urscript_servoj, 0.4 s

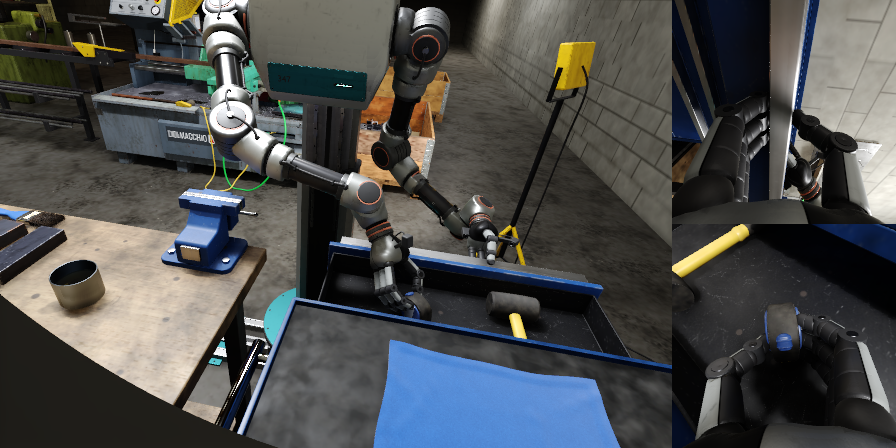R joints 56 -16 -97 63 -164 45 -29, 488 313 899, 53 55 -65, 72 -70 0, 26, tips 0 -21 144, 23 21 146, 0 22 146, -23 23 146. L joints -23 -11 53 91 -70 57 -112, 334 495 919, 100 1 -9, 9 0 100, 7, tips 0 16 144, 23 -9 145, 0 -9 145, -23 -9 145. Torso joints 857. Camera 1104 235 1453, -84 -13 -53, -20 98 7
servoj([0.9718, -0.2832, -1.6986, 1.1019, -2.8593, 0.7804, -0.5074]) # right
rq_move(203) # right
set_thumb([0.000, -0.021, 0.144]) # right
set_index([0.023, 0.021, 0.146]) # right
set_middle([0.000, 0.022, 0.146]) # right
set_ring([-0.023, 0.023, 0.146]) # right
servoj([-0.3998, -0.1953, 0.9275, 1.5917, -1.2150, 1.0006, -1.9544]) # left
rq_move(241) # left
set_thumb([0.000, 0.016, 0.144]) # left
set_index([0.023, -0.009, 0.145]) # left
set_middle([0.000, -0.009, 0.145]) # left
set_ring([-0.023, -0.009, 0.145]) # left
set_torso([0.857])

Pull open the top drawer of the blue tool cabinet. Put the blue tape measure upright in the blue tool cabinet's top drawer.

servoj([0.9715, -0.2860, -1.7030, 1.0950, -2.8567, 0.7759, -0.5060]) # right
rq_move(199) # right
set_thumb([0.000, -0.023, 0.145]) # right
set_index([0.023, 0.023, 0.146]) # right
set_middle([0.000, 0.024, 0.146]) # right
set_ring([-0.023, 0.025, 0.147]) # right
servoj([-0.4082, -0.1924, 0.9254, 1.5952, -1.2274, 0.9928, -1.9417]) # left
rq_move(255) # left
set_thumb([0.000, -0.010, 0.131]) # left
set_index([0.023, 0.004, 0.140]) # left
set_middle([0.000, 0.004, 0.140]) # left
set_ring([-0.023, 0.004, 0.140]) # left
